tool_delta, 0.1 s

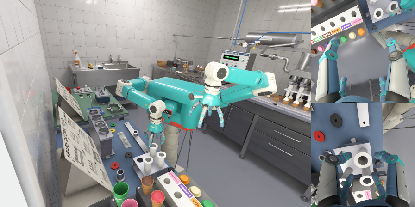R 36 553 743, 0 100 -1, 92 0 -39, 71, tips 0 -42 123, 42 0 123, 0 42 124, -42 0 124. L 249 318 612, 0 100 0, -83 0 56, 126, tips 0 73 123, 73 0 123, 0 -73 123, -73 0 123. Base. Camera 736, 3 39 92, 100 -8 0

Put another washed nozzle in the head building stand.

R499498524500500500490t500504500i495500500m500495500r505500500 L500500500 B500500500
